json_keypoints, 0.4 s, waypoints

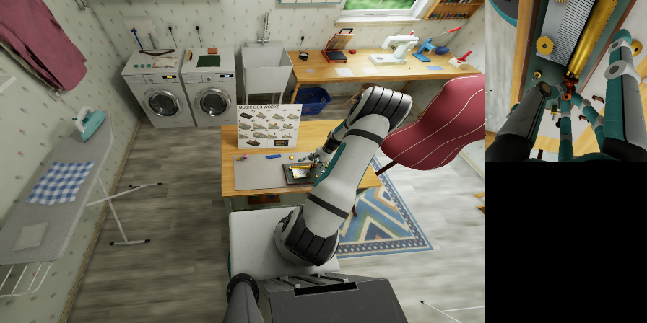R 484 -315 93, 0 0 -100, 83 -55 0, 11, tips 0 -12 146, 100 -33 140, 8 12 146, -9 11 146, -89 -29 145. Base. Camera 3 193 941, 53 -5 -84, -9 -100 1
{"arm": {"points": [483.7, -315.5, 212.6, 470.7, -306.4, 92.6, 496.6, -323.6, 92.5], "thumb": [0.0, -11.7, 146.3], "index": [100.0, -32.6, 139.9], "middle": [8.1, 12.2, 146.2], "ring": [-8.8, 11.4, 146.5], "little": [-89.3, -28.8, 145.3]}, "base": [0.0, 0.0, 0.000]}

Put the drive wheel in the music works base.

{"arm": {"points": [483.9, -315.6, 186.3, 475.5, -310.0, 66.3, 492.1, -321.3, 66.3], "thumb": [0.0, -4.6, 142.6], "index": [99.9, -32.7, 140.1], "middle": [3.7, 7.8, 143.2], "ring": [-4.4, 6.2, 143.6], "little": [-89.0, -28.6, 145.4]}, "base": [0.0, 0.2, 0.000]}
